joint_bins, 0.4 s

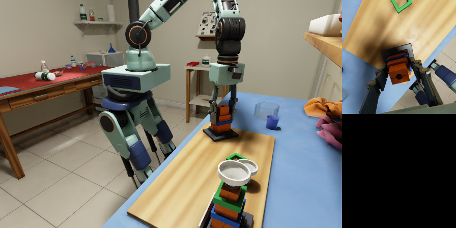R joints -29 46 -57 118 54 47 -17, 434 -120 86, -1 0 -100, -70 -72 1, 58. Torso joints 375. Camera 547 -771 369, -40 83 -39, 90 43 -2

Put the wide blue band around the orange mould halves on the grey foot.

128 128 128 128 128 128 128 142 128
